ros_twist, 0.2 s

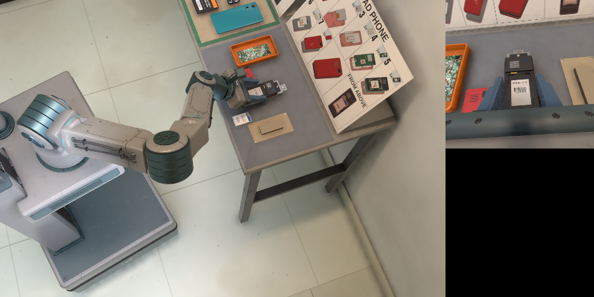R 634 -123 40, 78 -17 -60, -21 -98 0, 49. Base. Camera 158 -659 1397, 20 30 -93, 85 -52 1

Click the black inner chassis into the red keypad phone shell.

twist: {linear: {x: -0.002, y: 0.001, z: 0.005}, angular: {x: 0.00, y: 0.00, z: 0.00}}
gripper: {position: 0.040}
cmd_vel: {linear: {x: 0.000, y: 0.000}, angular: {z: 0.00}}
